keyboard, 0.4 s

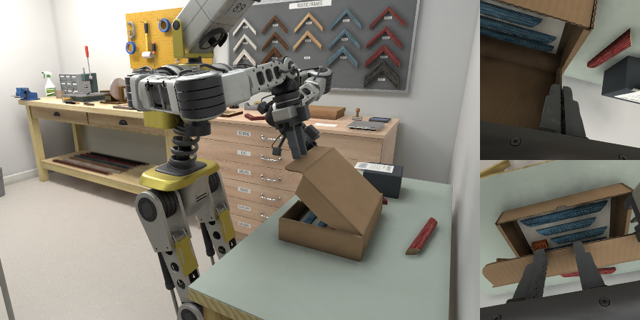R 151 229 832, 24 96 -14, 51 0 86, 34. L 253 288 930, 68 61 -40, 49 3 87, 2. Base. Camera 417, 0 29 96, 100 1 0

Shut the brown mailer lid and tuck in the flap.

R> d2 r16 s1 k1 l1 L> z2
